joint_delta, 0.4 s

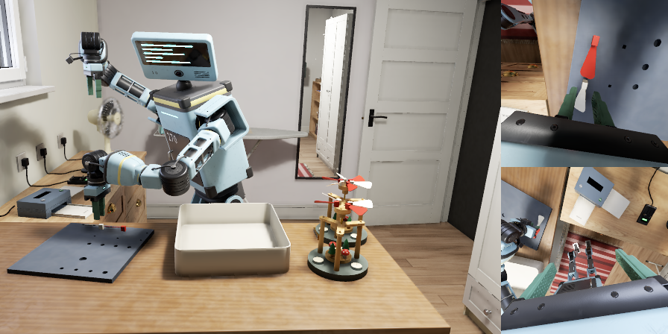R joints 138 28 -78 89 -60 114 -109, 412 -132 490, 0 0 -100, 0 -100 0, 110. L joints 76 31 -65 93 64 -98 12, 501 165 74, 0 0 -100, 68 74 0, 29. Torso joints 473. Base. Camera 871 1632 666, -56 -78 -27, -82 58 3

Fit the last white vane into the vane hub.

L467493485473468542490500 B500500500
